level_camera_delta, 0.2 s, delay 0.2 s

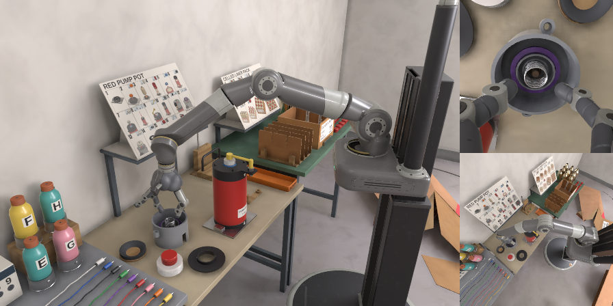R -236 798 1200, -3 100 1, -92 -4 39, 48, tips 0 -37 176, 30 120 161, 0 34 178, -30 124 157. Base. Camera 930, 0 42 91, 100 1 0

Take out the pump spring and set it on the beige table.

R499500502500500500501t500499500i500505496m500501500r500500500 B500500500
